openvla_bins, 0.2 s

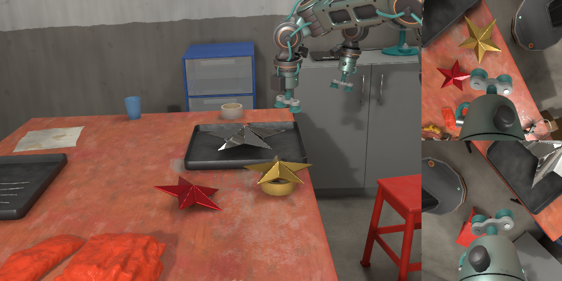R 427 -169 1518, -15 94 32, -83 -29 48, 40. L 197 -83 1182, 8 88 46, 65 31 -70, 40. Camera 639, -7 -93 -36

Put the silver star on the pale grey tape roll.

120 132 130 128 125 131 255 128 128 128 128 128 128 255
